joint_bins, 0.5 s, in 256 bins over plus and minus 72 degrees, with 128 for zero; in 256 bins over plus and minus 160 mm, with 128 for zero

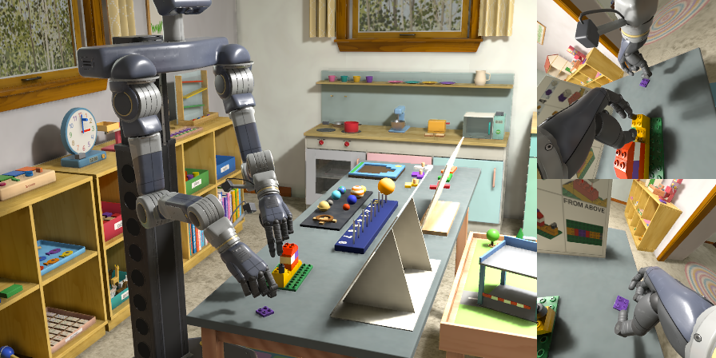R joints -4 10 25 91 14 -63 -1, 518 -268 787, 9 28 -96, 96 -30 0, 27, tips 16 18 106, 16 75 107, 6 43 74, -10 40 66, -21 39 59. L joints -20 22 -30 88 2 -65 4, 454 -124 838, 15 1 -99, -70 71 -10, 28, tips 15 -25 124, 24 -68 125, 6 -68 125, -10 -42 63, -22 -40 57. Torso joints 591. Base. Camera 1317 -1365 1444, -56 79 -27, 82 57 -3

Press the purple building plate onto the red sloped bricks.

128 128 128 126 128 129 128 72 128 128 128 128 128 128 128 128 128 128 128 128 128 128 128 136 63 139 168 125 172 81 75 128 128 128 128 128 128 128 128 128 128 129 129 128 129 130 128 128 128 128
